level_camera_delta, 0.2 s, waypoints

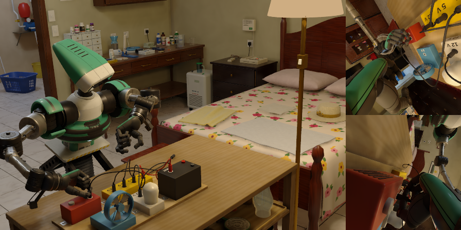R -326 728 1379, 87 49 -2, 0 3 100, 1, tips 18 35 106, 18 58 107, 7 46 63, -10 43 55, -22 42 51. L -177 585 1424, 27 38 -88, 94 -32 15, 11, tips 18 -28 106, 17 -65 108, 7 -43 74, -10 -40 66, -22 -39 60. Camera 815, -1 31 95, 100 5 0

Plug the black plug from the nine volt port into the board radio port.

R500501499500500500499t504517491i504482488m500500499r500499500l500500500 L500501498500500500500t500501500i500499500m500500500r500500500l500500500
